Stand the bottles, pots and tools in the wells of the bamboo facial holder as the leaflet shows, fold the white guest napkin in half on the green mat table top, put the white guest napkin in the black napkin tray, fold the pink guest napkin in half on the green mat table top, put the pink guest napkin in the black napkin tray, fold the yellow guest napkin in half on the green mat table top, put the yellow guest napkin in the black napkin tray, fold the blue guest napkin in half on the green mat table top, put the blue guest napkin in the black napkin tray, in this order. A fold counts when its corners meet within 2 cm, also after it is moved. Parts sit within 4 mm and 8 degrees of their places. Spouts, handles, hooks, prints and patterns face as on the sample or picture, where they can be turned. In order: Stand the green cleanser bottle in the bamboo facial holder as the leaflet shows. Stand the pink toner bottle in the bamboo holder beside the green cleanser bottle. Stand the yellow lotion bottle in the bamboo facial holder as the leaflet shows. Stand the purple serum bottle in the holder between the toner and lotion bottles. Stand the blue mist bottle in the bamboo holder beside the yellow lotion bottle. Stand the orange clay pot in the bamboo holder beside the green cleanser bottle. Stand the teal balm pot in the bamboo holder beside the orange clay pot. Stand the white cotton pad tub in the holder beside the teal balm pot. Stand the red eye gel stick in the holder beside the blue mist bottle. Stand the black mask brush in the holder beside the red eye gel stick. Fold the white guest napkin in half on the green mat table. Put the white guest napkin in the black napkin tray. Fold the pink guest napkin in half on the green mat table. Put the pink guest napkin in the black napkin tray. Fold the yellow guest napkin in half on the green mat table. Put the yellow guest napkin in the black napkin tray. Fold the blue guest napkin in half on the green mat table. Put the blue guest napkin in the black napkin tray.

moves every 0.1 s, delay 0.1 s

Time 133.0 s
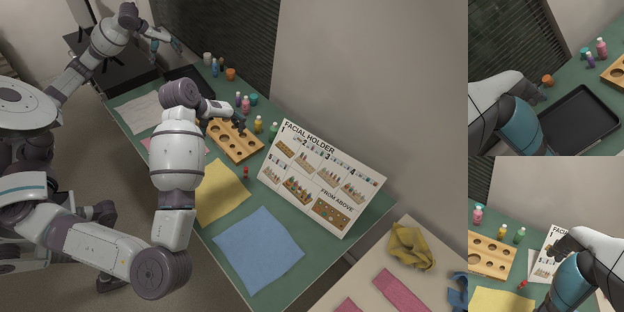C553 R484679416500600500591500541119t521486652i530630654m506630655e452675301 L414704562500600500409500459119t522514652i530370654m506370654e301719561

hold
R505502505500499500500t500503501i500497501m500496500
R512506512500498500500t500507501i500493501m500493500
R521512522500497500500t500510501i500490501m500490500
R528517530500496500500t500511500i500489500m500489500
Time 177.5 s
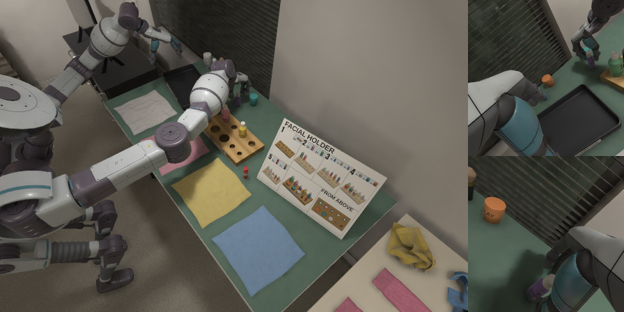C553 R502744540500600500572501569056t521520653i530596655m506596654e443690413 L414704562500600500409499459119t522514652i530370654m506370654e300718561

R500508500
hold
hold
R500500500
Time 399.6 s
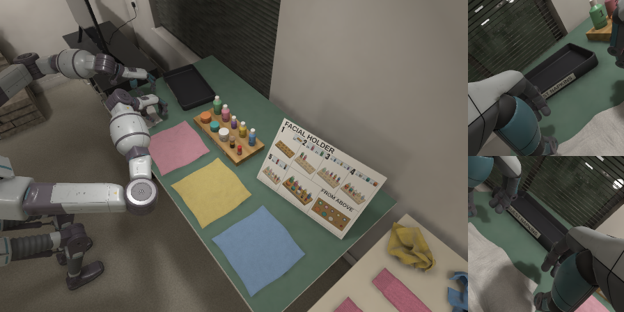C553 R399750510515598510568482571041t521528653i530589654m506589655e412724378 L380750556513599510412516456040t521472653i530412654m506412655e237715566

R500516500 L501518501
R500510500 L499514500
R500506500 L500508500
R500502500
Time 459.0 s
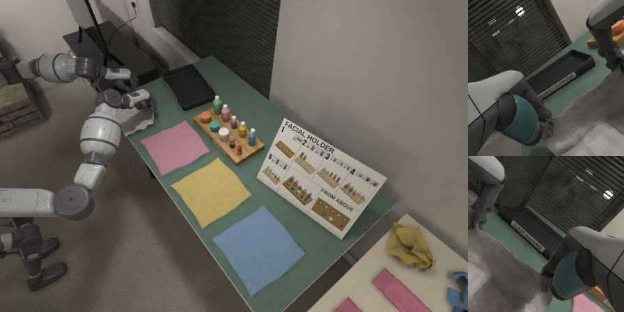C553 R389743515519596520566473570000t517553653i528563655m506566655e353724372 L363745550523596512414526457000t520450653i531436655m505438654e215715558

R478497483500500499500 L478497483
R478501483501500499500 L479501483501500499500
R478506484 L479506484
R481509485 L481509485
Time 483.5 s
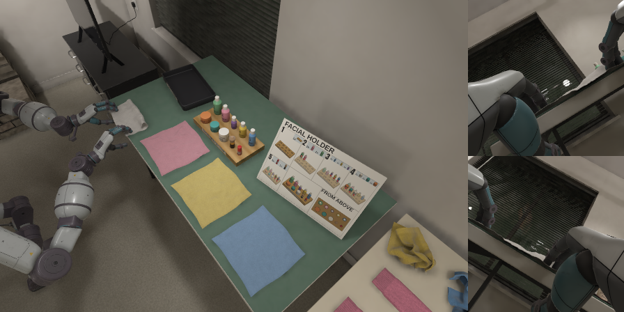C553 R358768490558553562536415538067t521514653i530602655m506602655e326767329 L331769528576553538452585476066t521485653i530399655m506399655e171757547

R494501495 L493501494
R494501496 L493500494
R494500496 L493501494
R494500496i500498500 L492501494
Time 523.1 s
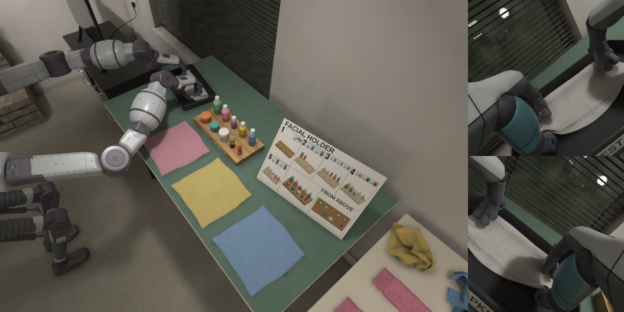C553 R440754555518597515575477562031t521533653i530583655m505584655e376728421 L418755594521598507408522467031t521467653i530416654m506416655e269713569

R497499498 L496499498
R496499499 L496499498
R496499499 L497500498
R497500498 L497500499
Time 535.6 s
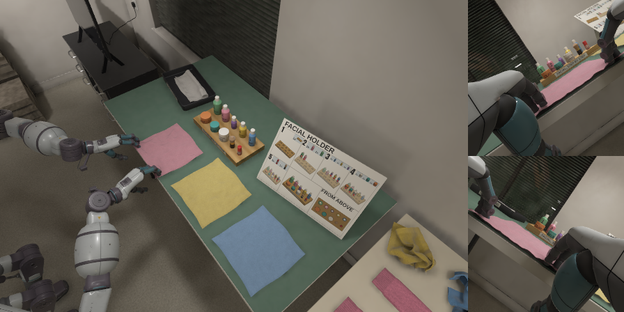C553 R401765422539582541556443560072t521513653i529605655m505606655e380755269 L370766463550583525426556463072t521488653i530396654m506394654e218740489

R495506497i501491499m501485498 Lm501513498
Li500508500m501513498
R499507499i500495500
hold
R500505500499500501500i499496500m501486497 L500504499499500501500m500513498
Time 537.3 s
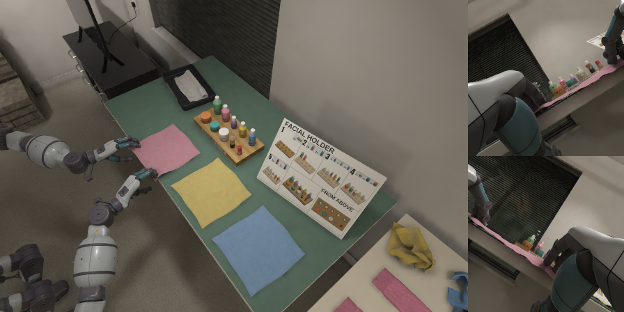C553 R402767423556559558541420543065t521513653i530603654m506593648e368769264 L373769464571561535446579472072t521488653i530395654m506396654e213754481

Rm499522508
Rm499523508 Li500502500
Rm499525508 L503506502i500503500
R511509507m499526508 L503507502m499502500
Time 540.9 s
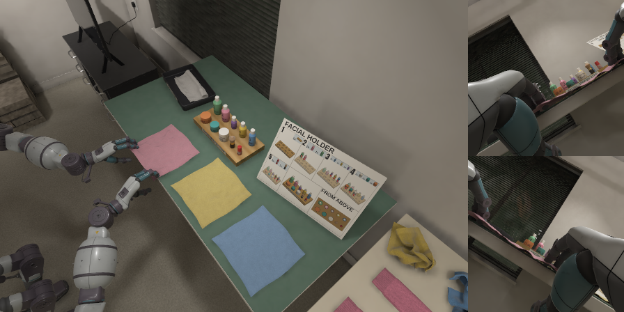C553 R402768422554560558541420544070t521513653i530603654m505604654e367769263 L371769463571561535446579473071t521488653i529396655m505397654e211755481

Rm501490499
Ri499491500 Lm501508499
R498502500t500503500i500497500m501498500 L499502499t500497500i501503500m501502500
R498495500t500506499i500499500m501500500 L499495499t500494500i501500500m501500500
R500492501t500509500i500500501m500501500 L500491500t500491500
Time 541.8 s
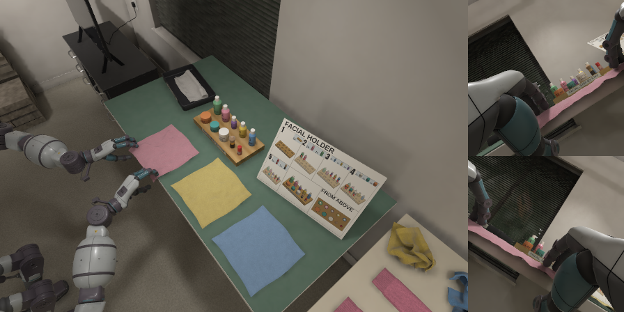C553 R402765423555560558541420544056t521526653i530601654m506603654e368769264 L372766463571560536446580473058t521474653i530396655m506397654e211754481

R507497505503500497500t500497500i500498500m500499500e499502504 L507496505501500497500t501495499i500510500m500506500
R507497505503500498500t500499500i500496500m500496500e500502505 L506497505501500497500t500501500i500503500m500503500
R506496505502501498500t500501500i500494500m500493500e500502505 L505498505502500497500t500499500i500503500m500504500e504501500
R505498504502501498500t500502500i500491500m500490500 L504499504t500499500i500504500m500506500
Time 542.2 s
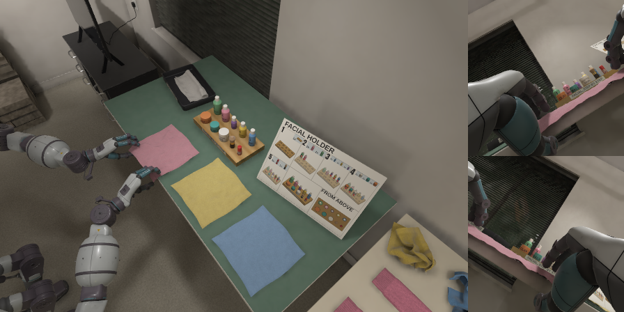C553 R405763425556556560538417541054t521526653i530598654m506602654e368769265 L374765465574557537449582474049t522471653i530403655m506401654e212755480

R504498503t500502500i500489500m500489500 L504498503501500498500i500508500m500509500
R502500502501500499500t500502500i500495500m500490500 L503499502i500511500m500511500
Ri500495500m500495500 Lt500498500i500505500m500504500
Rt500499500i500499500m501500500 Li500505500m500504500
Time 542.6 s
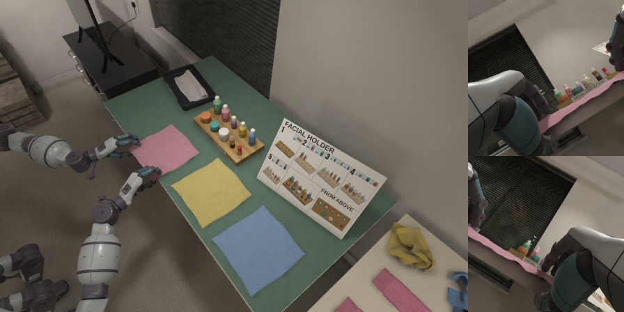C553 R406763426558554561537416539040t521529653i530587655m506589654e367771266 L376764466575555537451584475041t522471653i530409655m506410654e213756480

R500500500t501508499i500493499m500498500 Lt500497500i500504500m500501500
Rt500499500i500499500m500499500 Lt501488498i500510498m500505499
Rt500501500i500499500m500499500 Lt499500500i500502500m500502500
R500498500t500505499i500496499m500497499 L499498500t499499500i500503500m500504500
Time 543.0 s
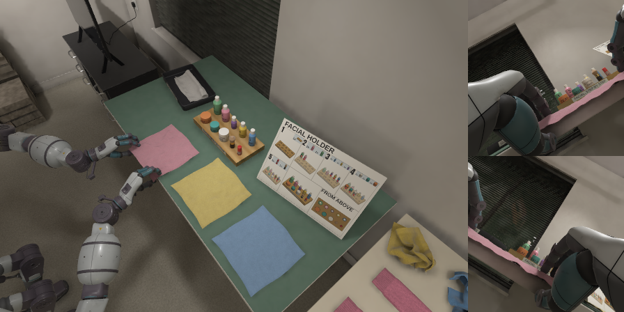C553 R406763426558554561537416539034t522531653i530584654m506586654e367771267 L376764467575554537451584475027t522464652i530419654m506415654e213756480

R500495499501499499500t500500501i500499500m500498500 L499496500501499499500t499505501i500502501m500503501
R500495499t500503500i500497500m500496500 L499495499i500504500m500504500
R499498498t499502501i500498501m500496501 L499498498501500499500i500505500m500504500
R499499499t500504500m500496500 L499499499i500505500m500505500
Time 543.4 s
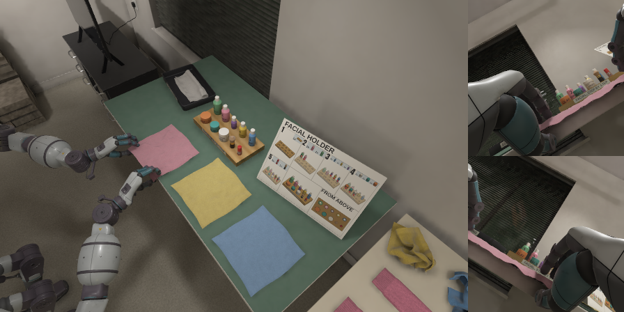C553 R406761426558552562536415538028t522534653i530581654m506583654e367770266 L376762466575553539453585476028t521468653i530421655m506419654e213756480

R499499499t500504500i500496500m500495500 L498500500i500505500
R499499499t500504500i500495500m500495500 Li500505500m500505500
R498499499t500504500i500495500m500495500 L499499499i500505500m500505500
Rt500504500i500495500m500495500 L499499498i500505500m500505500
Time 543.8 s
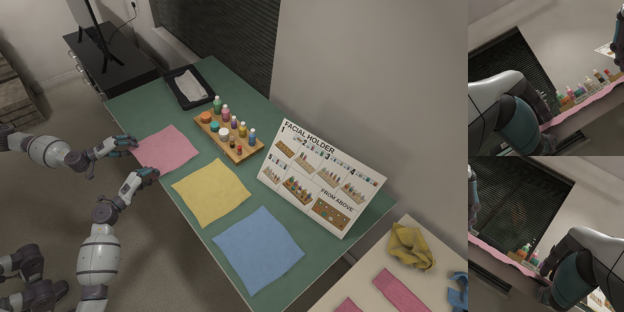C553 R406760425558553562536415538017t522539653i530576655m506577655e367770266 L375762466576553539453585476022t521469653i530428655m506425654e213756480

R499500499t500504500i500495500m500495500 L498499498i500505500m500505500
R499500499t500504500i500495500m500495500 L499499498i500505500m500505500
R498499500t499504500i500495500m500495500 L500499498i500506500m500505500
R498499501t499504500i500495500m500495500 L500499498i500506500m500505500
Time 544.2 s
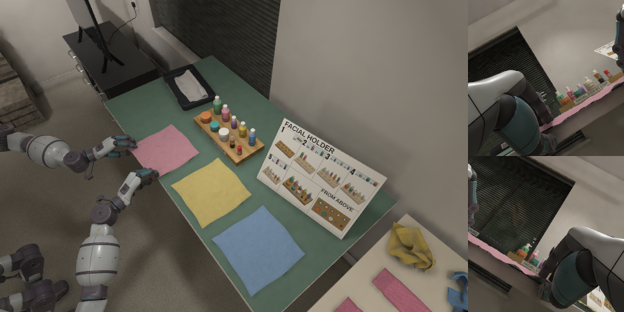C553 R405760425558553562536415538007t522543653i530570655m506571655e367770265 L375762465576553539453585476016t521469653i530433655m506431655e213756480

Rt500504500i500494500m500495500 Li500506499m500505500
R499500500t500505500i500494500m500495500 Lm500505500
Rt500505500i500494499m500495500 Lm500505500
Rt500506500m500494500 Lt501492499i500504499m500501499
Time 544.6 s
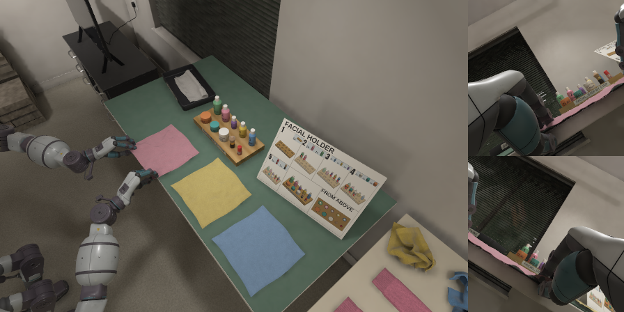C553 R405760425558552562536415538000t521546654i530565655m506566656e367770266 L374761465576553539453585476011t521469653i530438654m506436655e213756480

Rt500505498i500495498m500497498 Lt502482496i499510496m500504497
Rt501515495i499489496m500493496 Lt502474494i499515494m500507496
Rt503524491i499483494m501490495 Lt502477494i499517493m500507497
Rt503528490i498481493m501489495 Lt502480494m501505498
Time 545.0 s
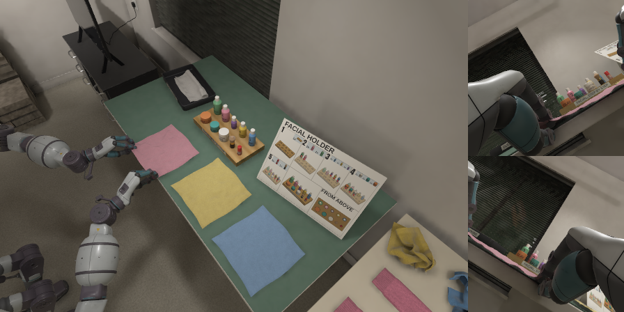C553 R405760425558552562536415538000t521546654i530563655m505566656e367770266 L374760465576552539453585476000t522456652i534439655m506442652e213756480

Lt502482494m501504499
Li493511495m501505499
Rt505529489
Lt502483494i493511495m500505498
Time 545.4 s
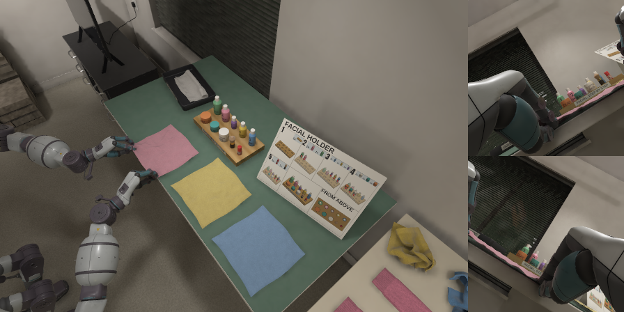C553 R405760425558552562536415538000t519545654i526561654m506566656e367770266 L374761465576552539453585476000t521454651i535442653m507442653e213756480

Li494512494
hold
Li498514494
hold
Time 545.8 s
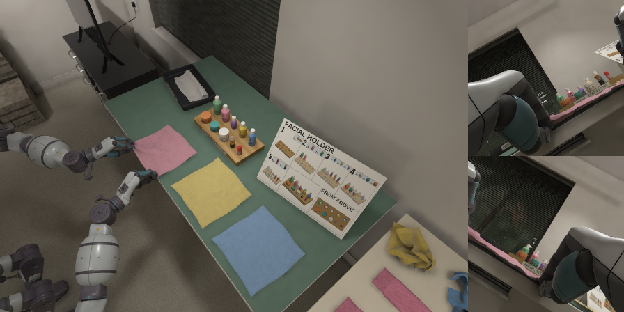C553 R404760425558552562536415538000t519545654i526561654m506566656e367771266 L374761465576552539453585476000t517455651i526440654m506442653e213756480

hold
hold
R501498500 L501500501
R500494500 L502496500
R501490501499500501500 L502491500499500501500
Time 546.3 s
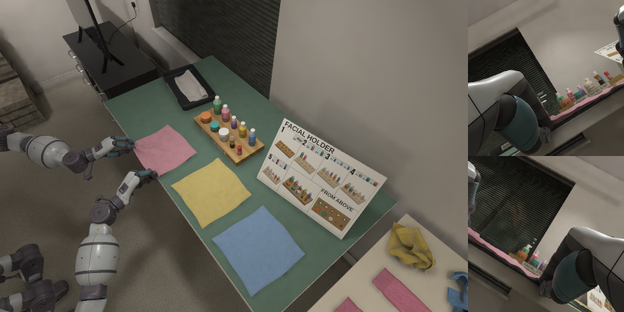C553 R404759426558552562536415538000t519545654i526561654m506565656e367770266 L374760465576553538453585476000t517455651i526440654m506442653e213756480

R501486501499500502500e510489503 L502487501499500502500e504489507
R502481501498500503500e514485504 L502482502498500503500e506484509
R503479502497500503500e516482506 L503479503498500504500
R504478502495500504500 L503478502497500506500
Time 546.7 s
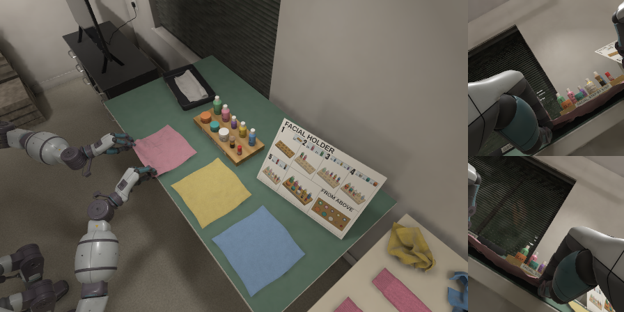C553 R405752426556556561538417541000t519545654i526561654m506564655e372765267 L376754465574556537450583474000t517455651i526440654m506442653e215750483

R504479502495500504500 L503479503497500506500
R503482502495500504500 L503481503497500506500
R503486502496501504500 L502485502497500505500
R502492501 L501491501
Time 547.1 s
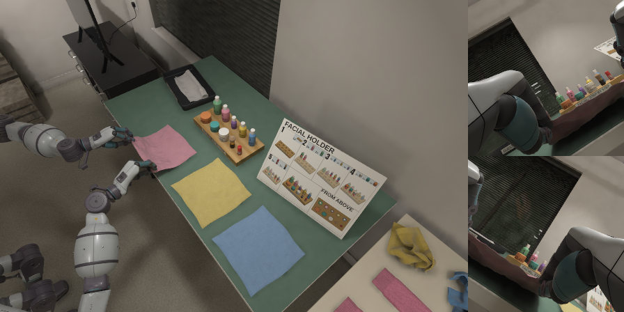C553 R406746427553562557542422545000t519545654i526561654m506564655e377760270 L377747466569563535444578472000t517455651i526440654m506442653e218745486

R501497500499500501500
hold
hold
hold
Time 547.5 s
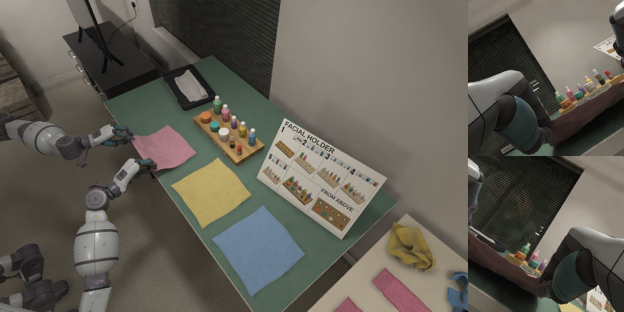C553 R406744427552564557544423546000t519545654i526561654m506564655e379758271 L377746466568564535443577471000t517455651i526440654m506442653e219743487

R501490500498500501500 L501491501499500502500
R502479501496500503500e514480507 L502479501498500505500e508480509
R503465502494500506500e521469513 L503465501496500508500e513468513
R503459502492500508500e523464518 L502459501495500510500e516463514
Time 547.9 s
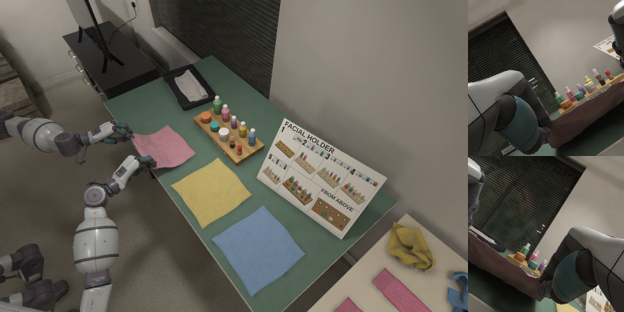C553 R407738428550568554547427550000t519545654i526561654m506564655e383751273 L377739466564569533438572469000t517455651i526440654m506442653e222737490

R502454502491500508500e523462521 L502454501494500510500e518461513
R501454502491500508500e521462523 L502453501494500511500e519461511
R500454501490500508500e519462523 L501453500494500511500e520461510
R499454499490500509500e517461524 L499454497494500511500e520462508
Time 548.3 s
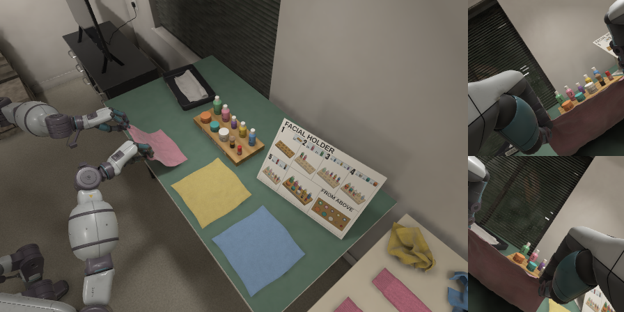C553 R407722428542578546554437557000t519545654i526561654m506564655e390740280 L378723467555579528430562464000t517455651i526440654m506442653e227725493

R496455497490500509500e516461524 L496456495494500512500e520462506
R493456495490500510500e513462524 L493457494493500513500
R490463493490500510500e510466522 L490463492493500513500
R489474492491500508500 L489474491494500511500
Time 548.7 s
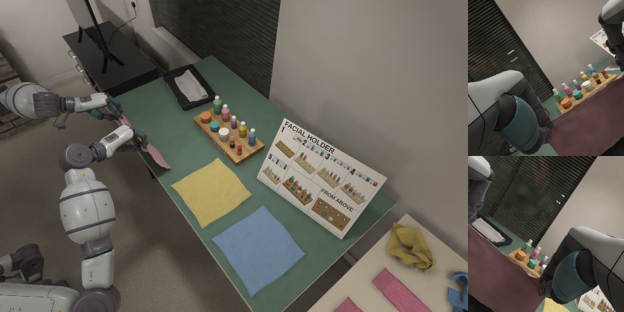C553 R404703426530590533561456565000t519545654i526561654m506563655e397722291 L375704464539590520420544459000t517455651i526440654m506442653e237707496

R491502493494500505500 L491502492497500507500
R495526496497500502500 L496525496499500503500
R508534506498500501500 L508534507
R522525516 L522525517499500501500
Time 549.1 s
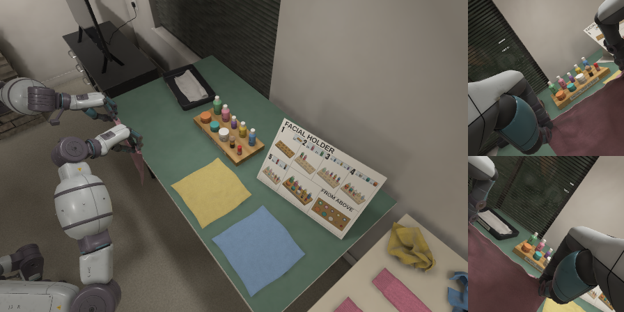C553 R402709424526593528563462568000t519545654i526561654m506563655e397723291 L373710462533593517417537458000t517455651i526440654m506442653e238708496

R531516524499500501500e499502512 L530517524499500502500e515504497
R534514526499500502500e500499516 L533513526499500502500e518501497
R534512526499500501500 L533512527499500501500e519502496
R533514525499500501500 L533514526499500501500e520504495
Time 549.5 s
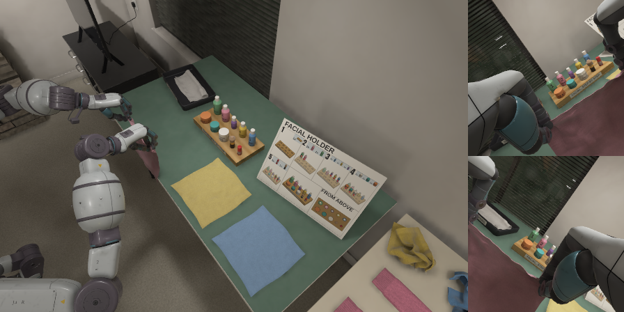C553 R413714433523594526564465568000t519545654i526561654m506563655e397723296 L384715471530594516416534457000t517455651i526440654m506442653e243709495

R532517525499500501500 L532518525499500501500
R532521524499500501500 L531520525499500502500
R531524523499500501500 L531523524
R531525522499500501500 L530524524500500501500
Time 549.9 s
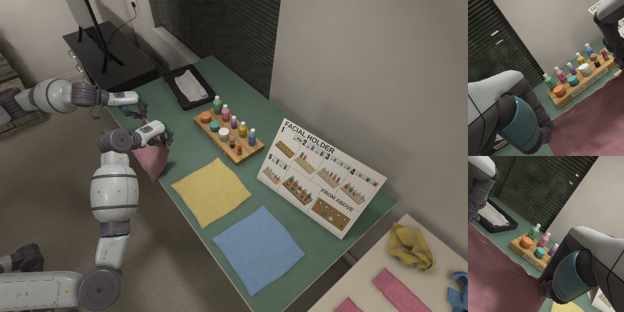C553 R426721442521595524565468569000t519545654i526561654m506563655e396724303 L397723480527595514415531457000t517455651i526440654m506442653e251711492

R529526522499500501500e497503518 L528527523500500501500e519506493
R528528521499501501500 L527527522499500502500e520505492
R526529519499501500500 L526529521e518506492
R525532518498500500500 L524532520499500501500
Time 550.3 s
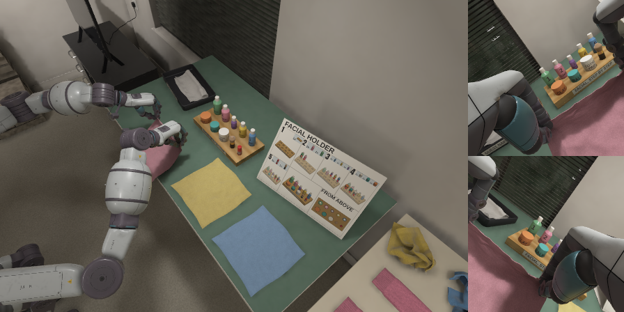C553 R438733452519596521566472570000t520545654i526561654m506563655e395726313 L409735490524596512414527457000t517455651i526440654m506442653e262714488

R524534518 L523534519500500501500
R524534517499500501500 L522534519500500501500
R522532516 L522531517
R521526515 L520527516
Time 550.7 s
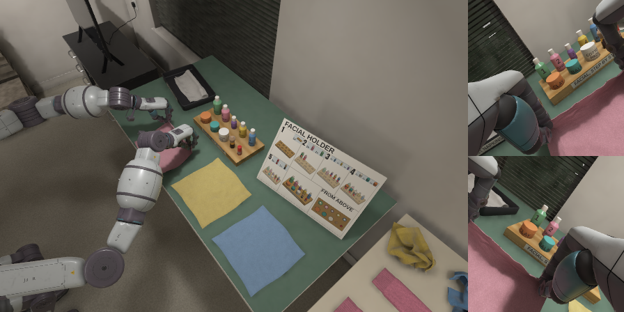C553 R446745458517597519566474571000t520545654i526561654m506563655e393729319 L418747496523597511414525456000t517455651i526440654m506442653e267717485

R517520512 L515521513
R512514508 L511515510
R507508504 L505507506
L502502502
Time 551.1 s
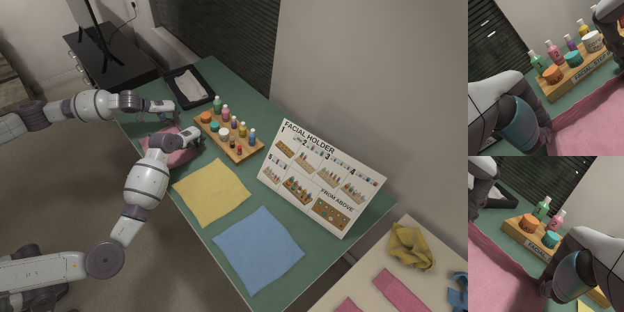C553 R452753463517597519566474571000t520545654i526561654m506563655e391730325 L424754501523597511414525456000t517455651i526440654m506442653e273720481

hold
hold
hold
R497497497502500498500 L496497499501500498500e493498504
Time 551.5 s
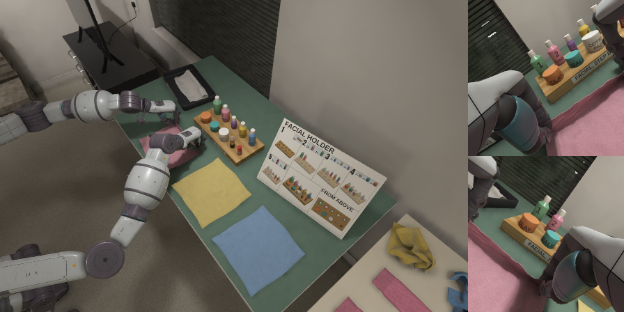C553 R453753463517597519566474570000t520545654i526561654m506563655e391731325 L424754500523597512414526457000t517455651i526440654m506442653e274721481

R492493493503500496500 L491493495502500496500
R487488489505500495500e504507476 L486488491504500494500
R483486486507500494500e504509472 L482486488504500492500
R482487485508500493500 L480487486505500491500
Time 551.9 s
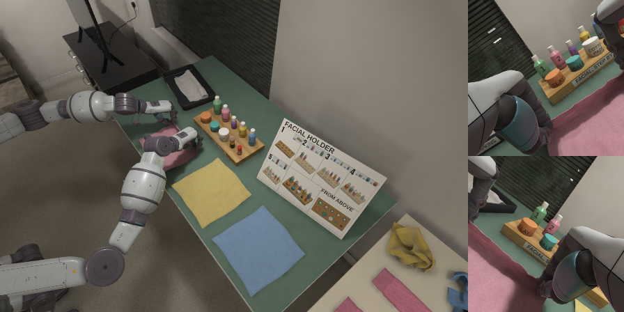C553 R448749459524594526564465568000t520545654i526561654m506563655e392733317 L419751497530594516416534458000t517455651i526440654m506442653e266723484

R480489484508500493500 L480488486505500491500
R479493483507500493500 L479493485505500491500
R479495483507500493500 L478495484505500491500e470515506
R478498483508500493500 L477499483505500491500e470517504
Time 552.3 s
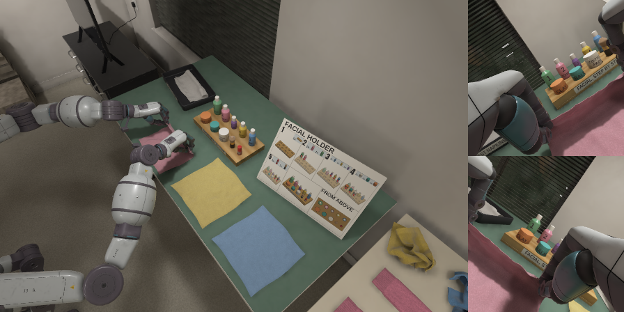C553 R441745453533588535560452564000t520545654i526560654m506563655e390740306 L412747491542588522422548460000t517455651i526440654m506442653e254728487

R478501482508500493500 L477501484505500491500e471518502
R478503483507499494500 L478503484504500492500e473519500
R479505483506499495500 L479505484503500493500e475518499
R480507485505500495500 L480507485503500494500e478517498
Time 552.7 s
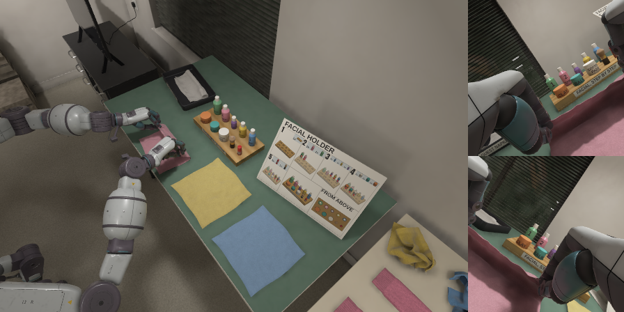C553 R432745447540580544555441559000t520545654i526560654m506562654e387748295 L403747485552581527428559463000t517455651i526440654m506442653e244736487

R483509487504500496500 L483509487503500495500e481515497
R487507490503500497500 L487507490502500496500
R491505493502500498500 L491505493
R495503496 L495503496501500499500
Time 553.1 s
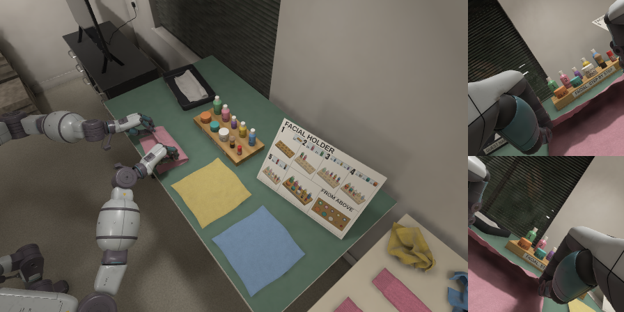C553 R426748443544576547552435556000t520546654i526560654m506562654e384754289 L397749481557577529431564465000t517455651i526440654m506442653e237741486

hold
hold
hold
hold
R496501499501501499500 L498502500500501499500
